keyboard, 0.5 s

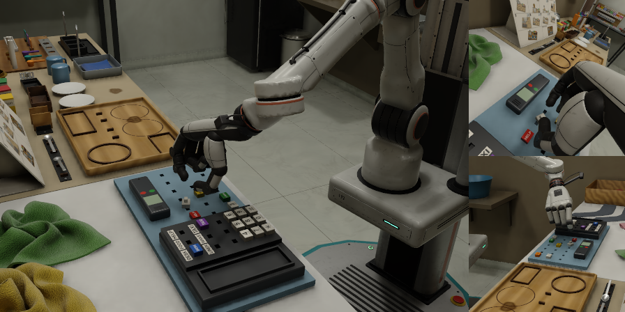R -79 579 948, -25 96 -10, -67 -9 74, 12, tips 24 43 155, 25 90 157, 9 62 106, -14 57 94, -30 56 85. Camera 655, 1 47 88, 100 -2 0

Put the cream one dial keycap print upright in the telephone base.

> a7 f20 w5 k4 e20 j2 x1
